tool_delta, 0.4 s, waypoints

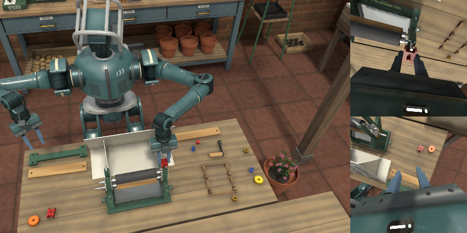R -525 1058 814, 29 91 -31, -73 1 -69, 40. L 6 1132 803, 5 97 -22, 97 1 24, 29. Base. Camera 1372, 4 73 69, 100 -5 0

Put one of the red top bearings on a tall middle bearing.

R500500500 L502501510499499500471 B500500500
